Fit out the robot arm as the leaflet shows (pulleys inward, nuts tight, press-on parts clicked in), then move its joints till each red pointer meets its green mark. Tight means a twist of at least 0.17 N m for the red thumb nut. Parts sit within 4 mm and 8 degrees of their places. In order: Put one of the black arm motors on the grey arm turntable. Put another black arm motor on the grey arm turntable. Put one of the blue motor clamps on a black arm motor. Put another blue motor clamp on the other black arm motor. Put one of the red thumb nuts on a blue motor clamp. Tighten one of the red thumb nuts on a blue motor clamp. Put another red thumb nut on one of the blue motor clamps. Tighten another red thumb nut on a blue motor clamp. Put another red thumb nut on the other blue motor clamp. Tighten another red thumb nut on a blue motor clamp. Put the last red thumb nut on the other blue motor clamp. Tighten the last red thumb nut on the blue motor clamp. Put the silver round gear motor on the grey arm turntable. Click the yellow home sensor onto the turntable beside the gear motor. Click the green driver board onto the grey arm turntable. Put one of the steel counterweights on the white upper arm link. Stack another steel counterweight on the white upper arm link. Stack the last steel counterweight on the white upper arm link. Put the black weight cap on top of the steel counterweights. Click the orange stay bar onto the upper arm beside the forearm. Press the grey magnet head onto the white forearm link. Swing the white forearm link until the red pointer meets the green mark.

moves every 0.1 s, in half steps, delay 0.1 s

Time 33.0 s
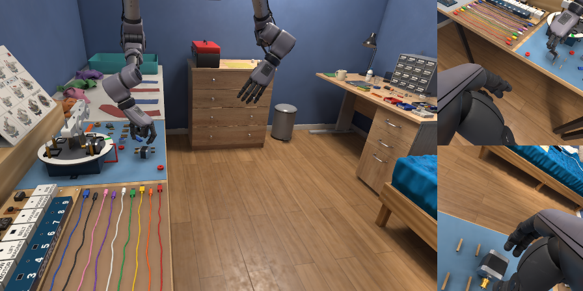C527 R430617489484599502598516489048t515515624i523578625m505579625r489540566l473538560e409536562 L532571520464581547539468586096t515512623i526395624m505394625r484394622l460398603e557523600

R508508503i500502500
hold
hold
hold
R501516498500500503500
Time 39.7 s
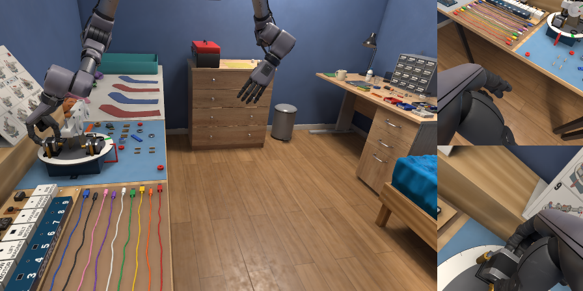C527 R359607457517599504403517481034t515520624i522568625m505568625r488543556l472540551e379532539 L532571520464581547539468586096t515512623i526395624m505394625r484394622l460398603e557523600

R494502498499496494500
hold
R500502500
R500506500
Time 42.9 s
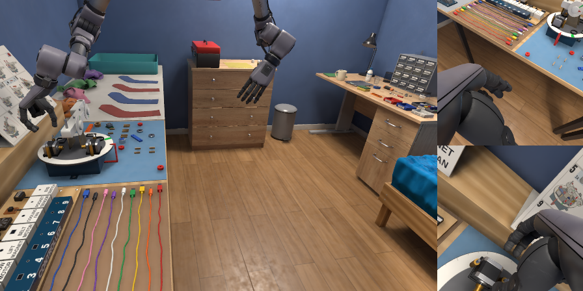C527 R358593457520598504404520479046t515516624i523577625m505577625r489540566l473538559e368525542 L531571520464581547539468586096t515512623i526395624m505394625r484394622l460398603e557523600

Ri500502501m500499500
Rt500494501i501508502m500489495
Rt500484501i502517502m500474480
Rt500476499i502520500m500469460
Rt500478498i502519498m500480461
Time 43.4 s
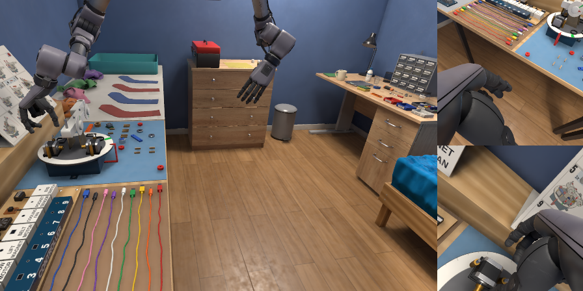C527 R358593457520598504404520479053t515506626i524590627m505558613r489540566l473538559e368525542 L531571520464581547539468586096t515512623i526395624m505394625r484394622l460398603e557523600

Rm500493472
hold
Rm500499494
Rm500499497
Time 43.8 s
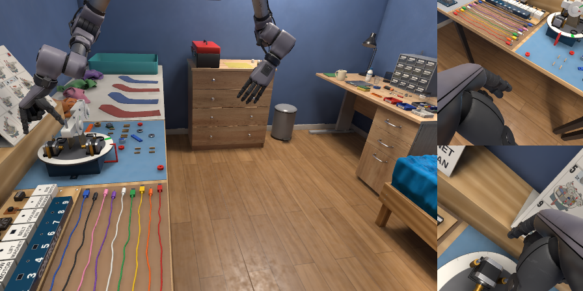C527 R358593457520598504404520479071t515488623i526603625m505545577r489540566l473538559e368525542 L531571520464581547539468586096t515512623i526395624m505394625r484394622l460398603e557523600

hold
hold
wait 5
R511478506500482500500t500508501i500497500
R524456515497460500500t500511501i499494500
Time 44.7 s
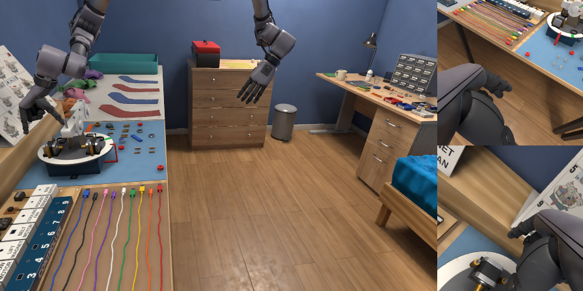C527 R358593457520598504404520479070t515488623i526603625m505544575r489540566l473538559e368525542 L531571520464581547539468586096t515512623i526395624m505394625r484394622l460398603e557523600

R544448528496446499500t500513501i499491500
R567448537496436499500t500511497i499492499
R581456545496432499500t500511492i499492498
R591468552496428499500t500511487i499492493
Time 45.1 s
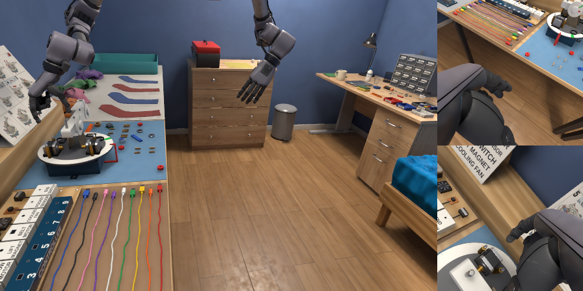C527 R367582462517598508419519444051t515502624i525593626m505544575r489540566l473538559e359515552 L531571520464581547539468586096t515512623i526395624m505394625r484394622l460398603e557523600

R594484555497430498500t500511487i499491489
R594492557497430498500t500510491i499491486
R587504557495430496500t500510496i499491490
R582514558497430498500t500508499i499490495
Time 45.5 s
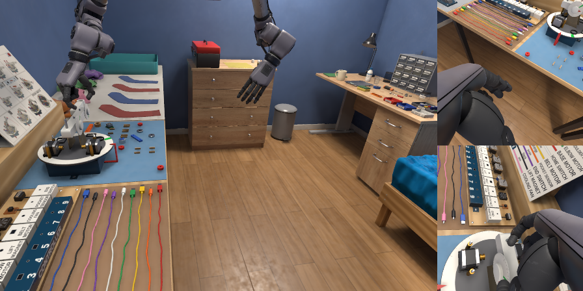C527 R387577474511599513460516410030t515517609i524580615m505544575r489540566l473538559e365514567 L531571520464581547539468586096t515512623i526395624m505394625r484394622l460398603e557523600

R574522555497430498500i499490499
R563528552497430498500t500503500i499495500
R553536549497430498500t500501500i500497500
R546542549497432498500i500499500
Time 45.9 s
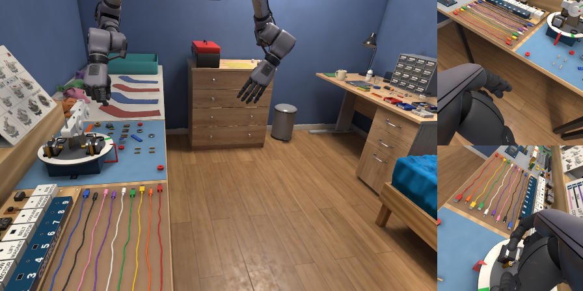C527 R403581487503599514512514402017t515524608i523569610m505544575r489540566l473538559e378515581 L531571520464581547539468586096t515512623i526395624m505394625r484394622l460398603e557523600

R540546547495432496500t500498500
R534552548496430495500t500500499i499496499m500500499r500500499
R527554545498430496500t500499500i500499500m500500499r500500501
R521556545498430496500t500502499i500498499r500500499
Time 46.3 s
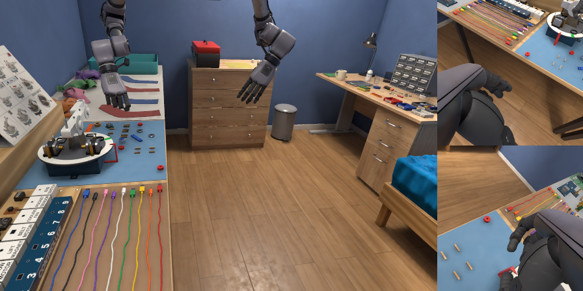C527 R412591497498599511560510420016t515524608i523567610m505544574r489540566l473538559e382514585 L531571521464581547539468586096t515512623i526395624m505394625r484394622l460398603e557523600

R517560545498430496500t500501500i500502500m500500501r500500501
R514562545496430495500m500500501
R509562544498430493500
R505564546499428494500
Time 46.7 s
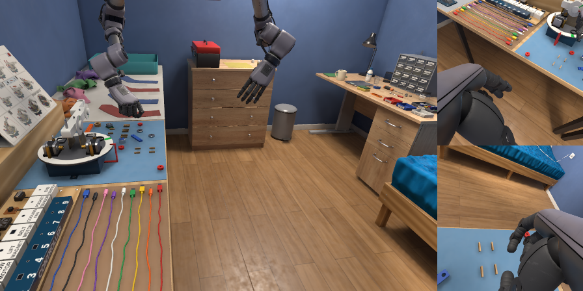C527 R415604506495600505592507462015t516525608i523567609m505544574r489540566l473538559e382517581 L531571520464581547539468586096t515512623i526395624m505394625r484394622l460398603e557523600

R503564547499428494500
R499562549499430494500
R493562550500432493500
R491558548500434493500
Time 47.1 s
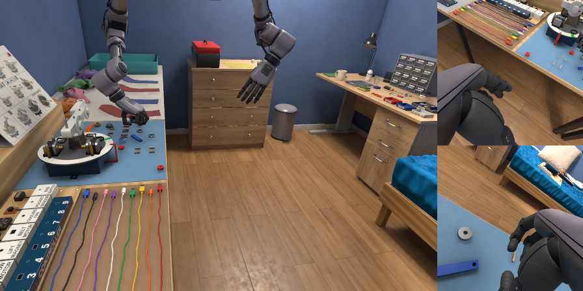C527 R416616515496600501600504508015t516525608i523568609m505544575r489540567l473538559e387524576 L532571520464581547539468586096t515512623i526395624m505394625r484394622l460398603e557523600

R492546541501448496500
R493532532502462497500
R494516518501480498500
hold
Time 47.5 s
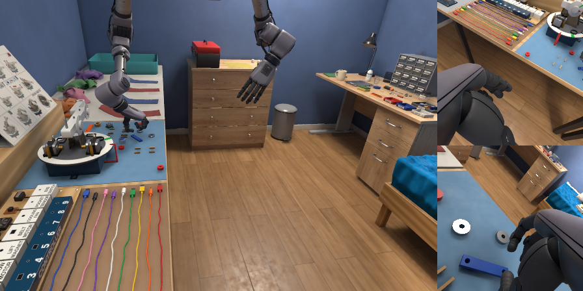C527 R414627525500600500587500550015t516525608i523568609m505544575r489540567l473538559e394529571 L531571520464581547539468586096t515512623i526395624m505394625r484394622l460398603e557523600

R499502502
R502500501502500501500
hold
hold
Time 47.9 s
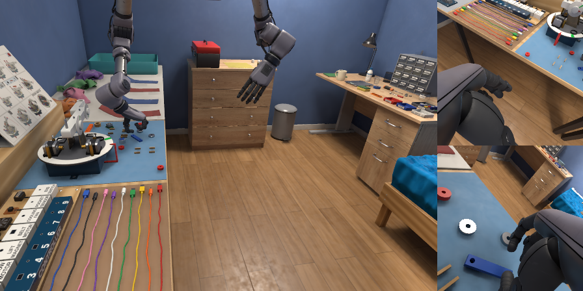C527 R414628527501600500584499555015t516525608i523568609m505544575r489540567l473538559e394529571 L531571520464581547539468586096t515512623i526395624m505394625r484394622l460398603e557523600

R500520500
R500538500
R500540500
R499534502
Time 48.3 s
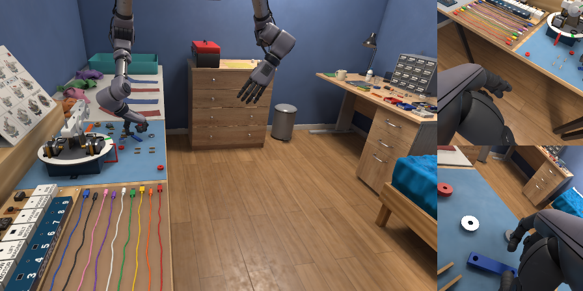C527 R414633527501600501584499555015t516525608i523568609m505544575r489540567l473538559e396531569 L531571520464581547539468586096t515512623i526395624m505394625r484394622l460398603e557523600

R500528500
R500520500
R500510500
Rt500501501i500499501
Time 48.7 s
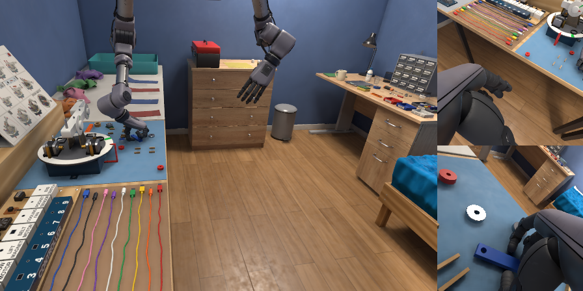C527 R414639527501600501584499555015t516526607i523568609m505544575r489540567l473538559e398533565 L531571520464581547539468586096t515512623i526395624m505394625r484394622l460398603e557523600

Rt500504501i500496501
hold
Ri500496501
Ri500495500
hold
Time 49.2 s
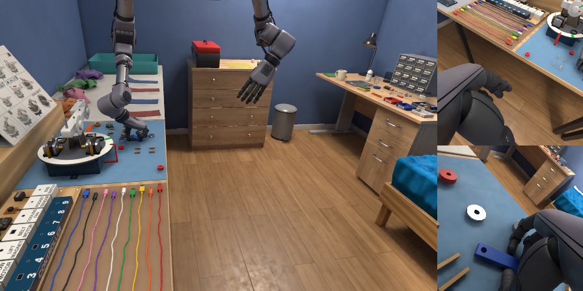C527 R414639527501600501584499555012t516528608i523566609m505544575r489540567l473538559e398533565 L531571520464581547539468586096t515512623i526395624m505394625r484394622l460398603e557523600

Rt500502500i500495500
Rt500502501i500496501
Rt500503501i500496501
Ri500496501
Rt500504500i500495500
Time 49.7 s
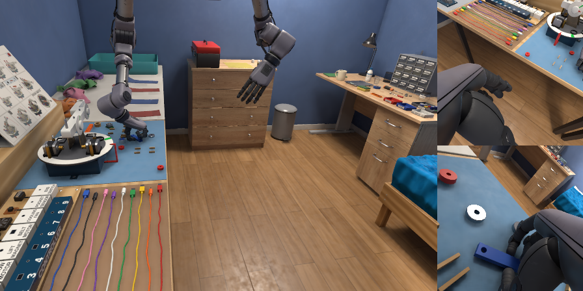C527 R414639527501600501584499555007t516529608i522560610m505544575r489540567l473538559e398533565 L531571520464581547539468586096t515512623i526395624m505394625r484394622l460398603e557523600

Rt500504500i500495500
Rt500499500i500499500
Rt500502500i500498499m500500499r500500499
Rt501504499i500496498m500500497r500500497l500500497
hold
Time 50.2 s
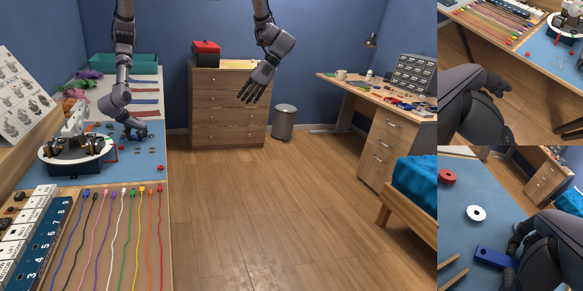C527 R414639527501600501584499555006t515530608i522558609m505544574r489540566l473538559e398533565 L531571520464581547539468586096t515512623i526395624m505394625r484394622l460398603e557523600

Rm500500497r500500497
Rm500500497r500500497l500500498
hold
Rm500500497r500500497l500500498
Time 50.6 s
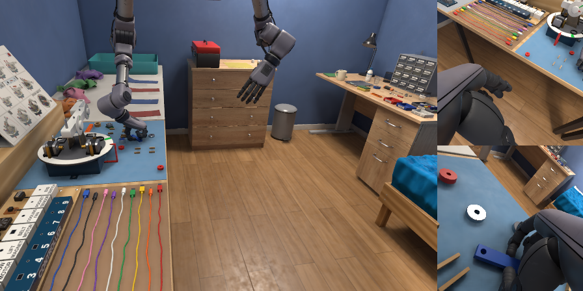C527 R414639527501600501584499555005t516531607i522558609m505544571r489540563l473538556e398533565 L531571520464581547539468586096t515512623i526395624m505394625r484394622l460398603e557523600

R500498500
R500488500m500500497r500501497l500501498
R500470500
R498454496500502500500t500504499i499496498m500500497
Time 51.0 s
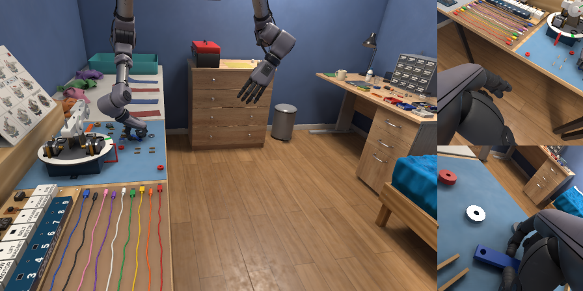C527 R414638527501600501584499555005t516531608i522558609m505544567r489540559l473538554e398533566 L531571520464581547539468586096t515512623i526395624m505394625r484394622l460398603e557523600

R494448478499506502500m500501498r500501499l500501499
R489446452498512503500
R485450426498516503500
R481454411498520503500
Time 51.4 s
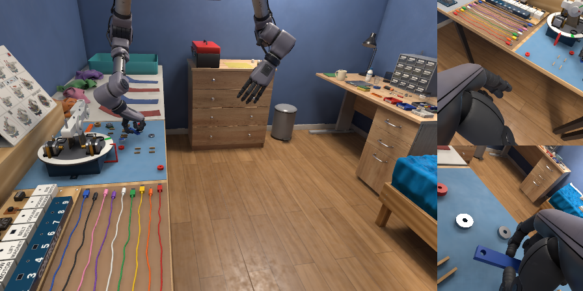C527 R413627521499600500586501551005t515531608i522558609m505545564r488542558l472539552e392529569 L531571520464581547539468586096t515512623i526395624m505394625r484394622l460398603e557523600

R483458402498522503500
R483458402498524503500
R483458402498526503500
R483458402498528503500
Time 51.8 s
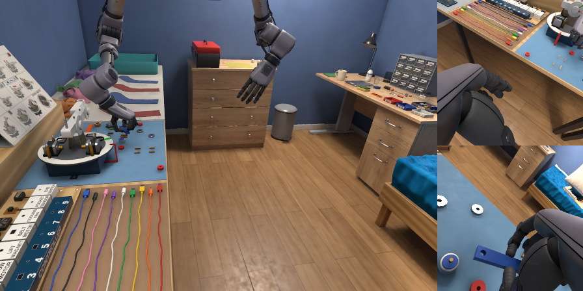C527 R409617501496600499593504536005t515531608i522558609m505545564r488542558l472540552e383530560 L531571520464581547539468586096t515512623i526395624m505394625r484394622l460398603e557523600

R481458404498528503500
R477460403498528503500
R473466403498528503500
R472476407499526502500
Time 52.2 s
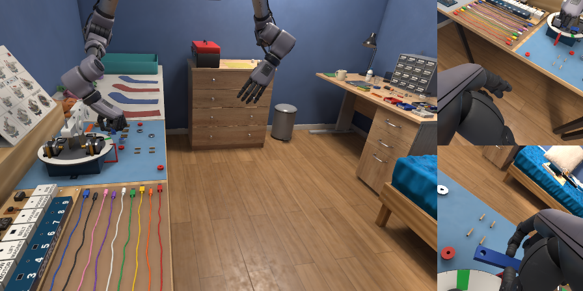C527 R405608482493600498598507518005t515531608i522558609m505545564r488542558l472540552e376529547 L531571521464581547539468586096t515512623i526395624m505394625r484394622l460398603e557523600

R471488421497520500500
R470498443497514500500
R467504471
R468504486
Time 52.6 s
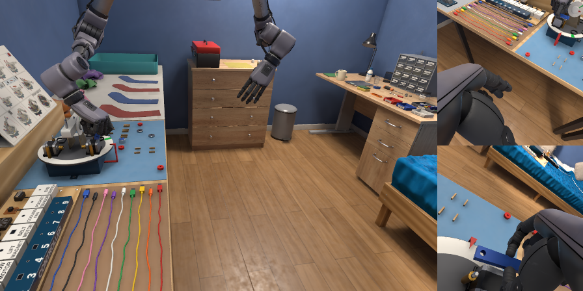C527 R399604463492600499600508500005t515531608i522558609m505545564r488542558l472540552e373528536 L531571520464581547539468586096t515512623i526395624m505394625r484394622l460398603e557523600

R478504496
R493502500
hold
hold
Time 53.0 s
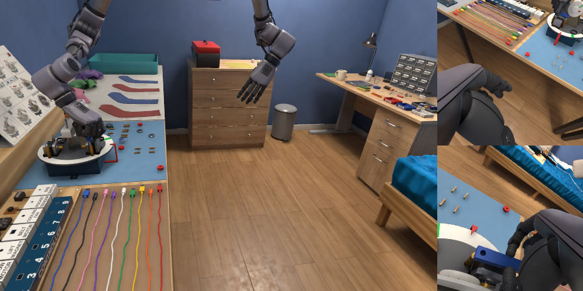C527 R393605460492600498600508498005t515531608i522558609m505545564r488542558l472540552e370527533 L531571520464581547539468586096t515512623i526395624m505394625r484394622l460398603e557523600

R502500501501508498500
R503502502503512500500
R500502503503506500500
hold
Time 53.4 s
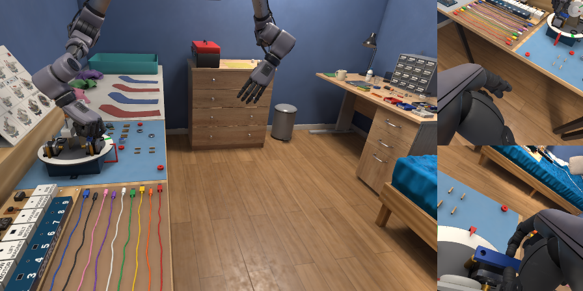C527 R393605461492600500600507494005t515531608i522558609m505545564r488542558l472540552e370527534 L531571520464581547539468586096t515512623i526395624m505394625r484394622l460398603e557523600

R500504500
R500508500
R500508500
R500508500
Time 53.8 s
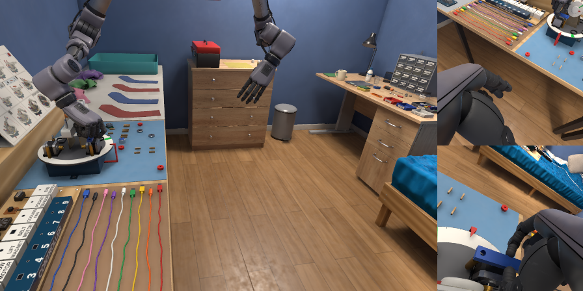C527 R394606461493600501600507493005t515531608i522558609m505545564r488542558l472540552e371527534 L531571520464581547539468586096t515512623i526395624m505394625r484394622l460398603e557523600

R500512500
R503516500
R503512500
R500504500
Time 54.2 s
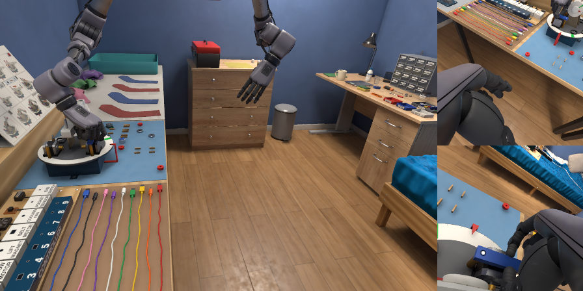C527 R394609461493600500600507493005t515531608i522558609m505545564r488542558l472540552e372528533 L531571520464581547539468586096t515512623i526395624m505394625r484394622l460398603e557523600

Rt502505498
hold
hold
Rt501502499i500498499
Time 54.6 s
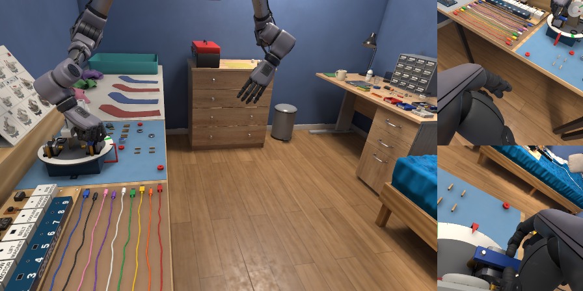C527 R394609461493600500600507493005t515531608i522557609m505545564r488542558l472540552e373529533 L531571520464581547539468586096t515512623i526395624m505394625r484394622l460398603e557523600

Rt499500500i500499500
Rt500499500i500501500
Rt500499500
Rt500499500i500501500
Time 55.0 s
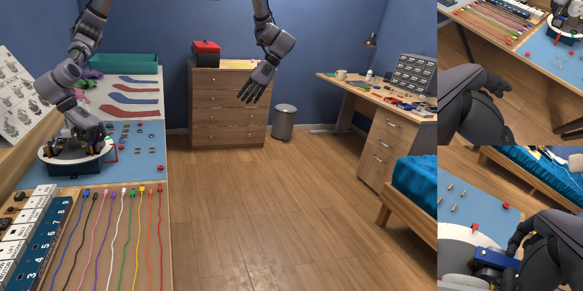C527 R394609461493600500600507493006t515531608i522558610m505545564r488542558l472540552e373528533 L531571520464581547539468586096t515512623i526395624m505394625r484394622l460398603e557523600

Rt500498500i500502500
Rt500495501i500504500
Rt500496500
Rt500499500i500504500m500499505r500499504l500499503
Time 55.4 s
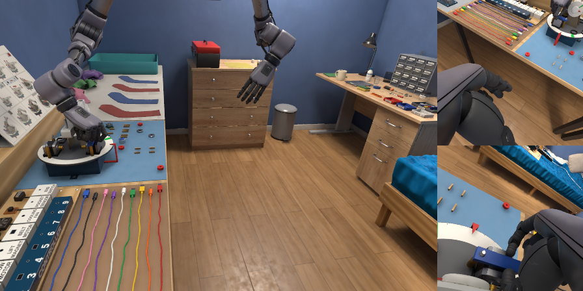C527 R394609461493600500600507493010t515528608i522561610m505545564r488542558l472540552e373528533 L531571520464581547539468586096t515512623i526395624m505394625r484394622l460398603e557523600

Rt500502500m500499507r500499505l500498505
R500494500m500499507r500499506l500498505
R500478500m500500505r500499505l500499504
R510472503
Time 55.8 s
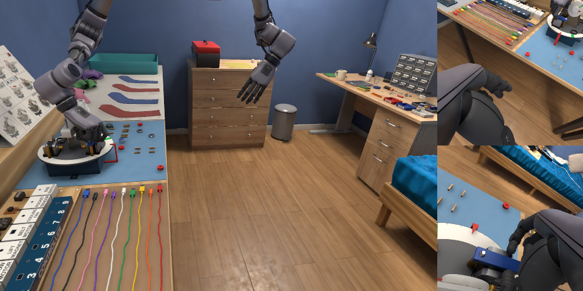C527 R394609461493600500600507493012t515527609i522564610m505544570r489541562l473538556e372528533 L531571520464581547539468586096t515512623i526395624m505394625r484394622l460398603e557523600

R528480506m500500502l500500502
R534484505
R522482504
R510486503
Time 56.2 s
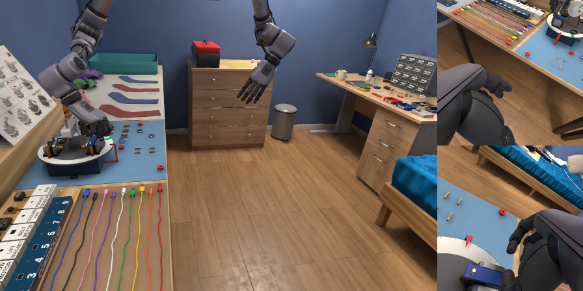C527 R398604461493600500600507493011t515528609i522564610m505543574r489540566l473537559e372528536 L531571520464581547539468586096t515512623i526395624m505394625r484394622l460398603e557523600

R504494501
hold
hold
hold
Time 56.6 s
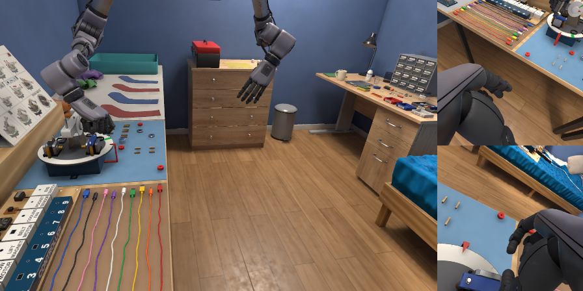C527 R400602462493600500600507493011t515528609i522564610m505543574r489540566l473537559e372528537 L531571520464581547539468586096t515512623i526395624m505394625r484394622l460398603e557523600

Rt504502501i500504502m500500501
Rt525515502i502519508m500499515r500499507l500500501
Rt543533495i504546507m500529545r500508533l501499513
Rt544550481i506563493m500581544r497549553l496522540
Rt523557468i506557480m500602515r492593533l487565537
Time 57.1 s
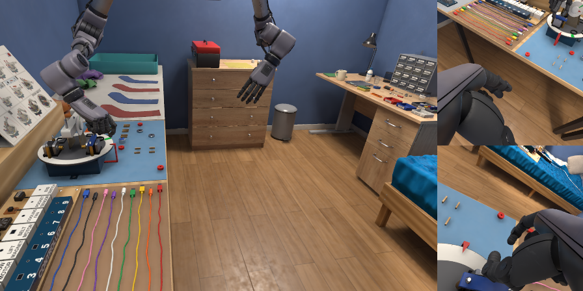C527 R400602462493600500600507493009t540540611i524585619m505544594r489539577l473537563e372528536 L531571520464581547539468586096t515512623i526395624m505394625r484394622l460398603e557523600

Rt496547470m500578487r492592501l483582512
Rt488527481l487560489
Ri500504496m500510491r498518487l495524486
Rt496504497m500507493r499508493l498508493
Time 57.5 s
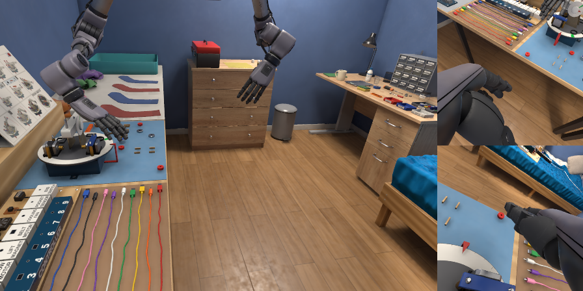C527 R400602462493600500600507493028t558602576i530642599m505648608r481638604l457616591e372528536 L531571520464581547539468586096t515512623i526395624m505394625r484394622l460398603e557523600

R490494493500502500500i500501498r499505495l499505495
R473484480503506500500
R448474466507510500500l500502497
R424470461509514502500t501500500i500499500l500502498
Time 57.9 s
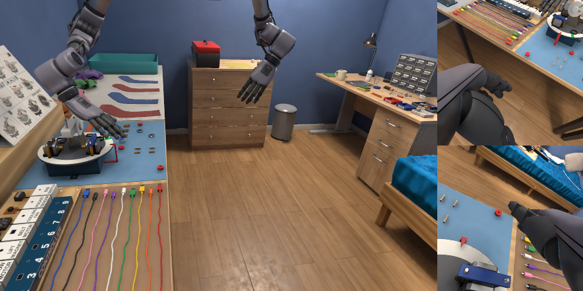C527 R396599459493600502599507490029t556604574i530641600m505654602r480644598l456620588e370526534 L531571520464581547539468586096t515512623i526395624m505394625r484394622l460398603e557523600

R405470467509518502500i500499500
R395472477509520502500i500499500l500502498
R391476489509524502500i501504495l500502498
R391482499509524502500t499500500
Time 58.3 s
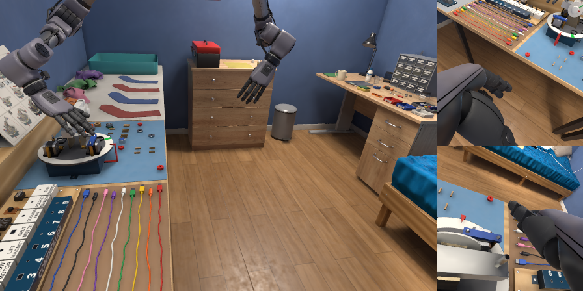C527 R375593453493599510597509477027t557604574i530637604m505654602r480644598l456623585e358516526 L531571520464581547539468586096t515512623i526395624m505394625r484394622l460398603e557523600

R392488517508524503500
R395494534506524502500
R407504555505524504500
R419514572505522504500
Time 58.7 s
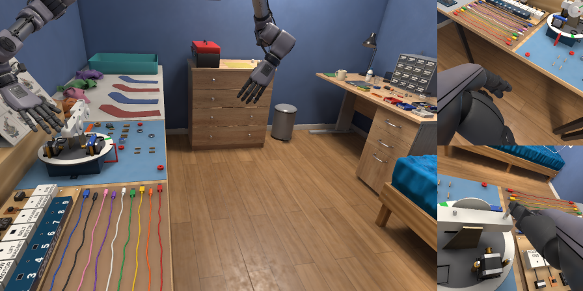C527 R351591458494598517591512460028t556604574i530640601m505654602r480644598l456623585e347502525 L531571520464581547539468586096t515512623i526395624m505394625r484394622l460398603e557523600

R437522585503518502500
R451528596502516504500
R465532598501512506500
R473536600500510503500
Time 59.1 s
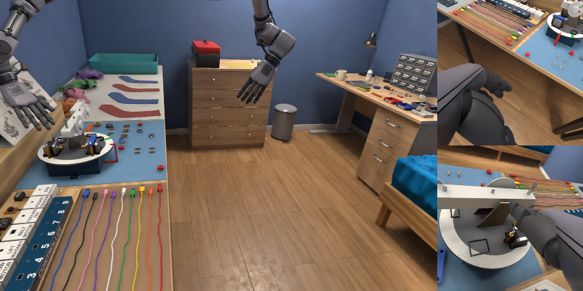C527 R338596477494598520584516448028t556604574i530640601m505654602r480644598l456623585e339489531 L531571520464581547539468586096t515512623i526395624m505394625r484394622l460398603e557523600

R480540605500510503500
R483540607499510504500
R487540605499508504500
R488540603499508504500
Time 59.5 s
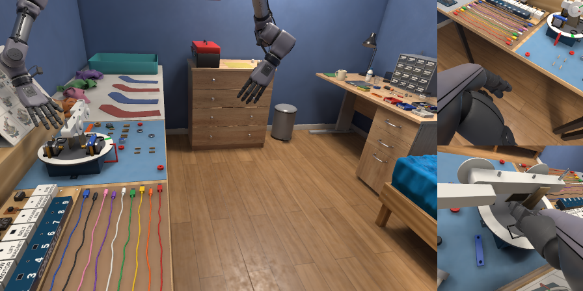C527 R334604497493598520579518442028t556604574i530640601m505654602r480644598l456623585e337485538 L531571520464581547539468586096t515512623i526395624m505394625r484394622l460398603e557523600

R489540599499510504500
R490536594499510504500
R490530580500508503500
R493522560500506503500
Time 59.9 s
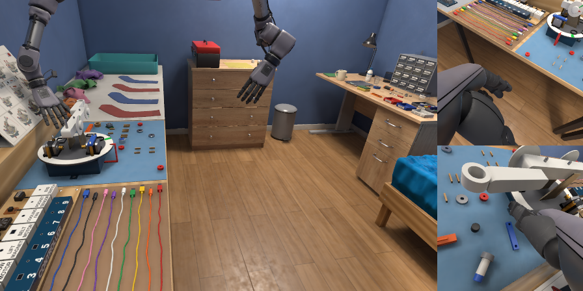C527 R331613522491598519574520436028t556604574i530640601m505654602r480644598l456623585e340488548 L531571521464581547539468586096t515512623i526395624m505394625r484394622l460398603e557523600

R495512536
R499504514
hold
hold
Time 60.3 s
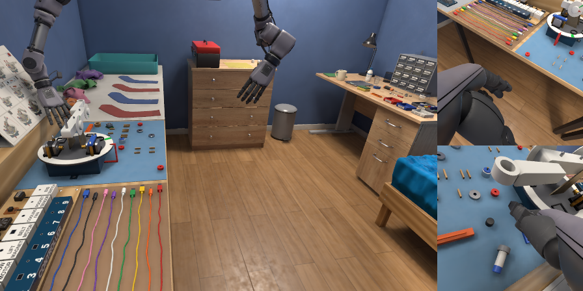C527 R330615528490598520572520434028t556604574i530640601m505654602r480644598l456623585e342490552 L531571520464581547539468586096t515512623i526395624m505394625r484394622l460398603e557523600

hold
R510520490
R520542480
R531552475
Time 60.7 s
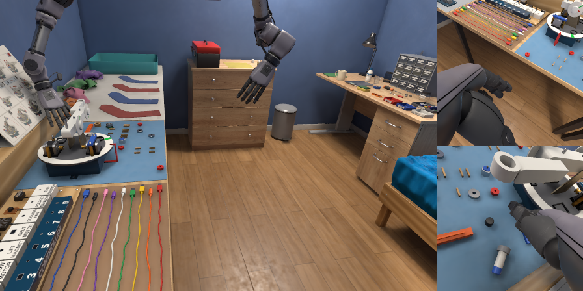C527 R331618527490598520573520434028t556604574i530640601m505654602r480644598l456623585e343492553 L531571520464581547539468586096t515512623i526395624m505394625r484394622l460398603e557523600

R529552474500500503500
R526550475
R521542481
R515532486
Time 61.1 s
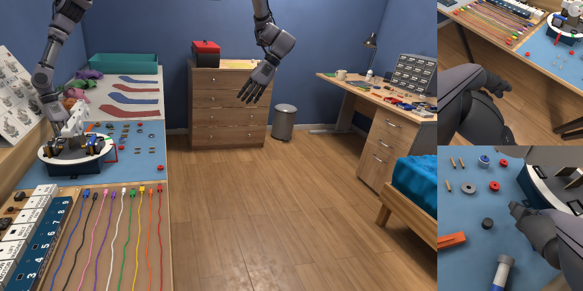C527 R338630521490597520572521434028t556604574i530640601m505654602r480644598l456623585e351506553 L532571520464581547539468586096t515512623i526395624m505394625r484394622l460398603e557523600

R510522493
R505512496
Rm500500499
hold
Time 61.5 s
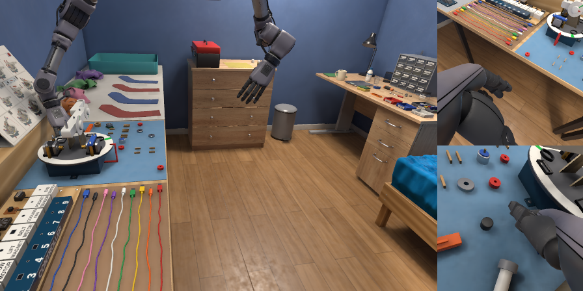C527 R339633520490598519572521434029t556604574i530640601m505655601r480644598l456623585e355512551 L531571520464581547539468586096t515512623i526395624m505394625r484394622l460398603e557523600

Rm500499501
R502502501m500499502
R506502509m500498502
R511502518m500498503
R517502525
